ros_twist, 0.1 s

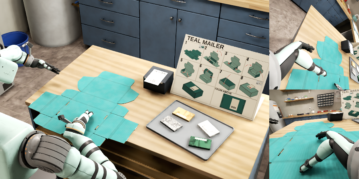R 462 -8 14, 32 73 -60, 94 -34 9, 81, tips 13 -20 99, 18 98 99, 3 101 98. L 621 233 112, 1 -98 -22, -73 -15 67, 80, tips 13 7 104, 18 -86 105, 4 -86 105. Base. Camera -513 -867 1178, 68 39 -62, 48 -88 -2

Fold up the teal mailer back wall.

right_twist: {linear: {x: -0.010, y: -0.006, z: 0.004}, angular: {x: 0.00, y: -0.53, z: 0.00}}
right_gripper: {position: 0.081}
right_thumb: {thumb_x: 0.000, thumb_y: 0.000, thumb_z: 0.000}
right_index: {index_x: 0.000, index_y: 0.031, index_z: -0.006}
right_middle: {middle_x: 0.000, middle_y: 0.000, middle_z: 0.000}
left_twist: {linear: {x: 0.022, y: -0.034, z: -0.057}, angular: {x: -0.12, y: 0.03, z: -0.03}}
left_gripper: {position: 0.080}
left_thumb: {thumb_x: 0.000, thumb_y: 0.000, thumb_z: 0.000}
left_index: {index_x: 0.000, index_y: 0.000, index_z: 0.000}
left_middle: {middle_x: 0.000, middle_y: 0.000, middle_z: 0.000}
cmd_vel: {linear: {x: 0.000, y: 0.000}, angular: {z: 0.00}}
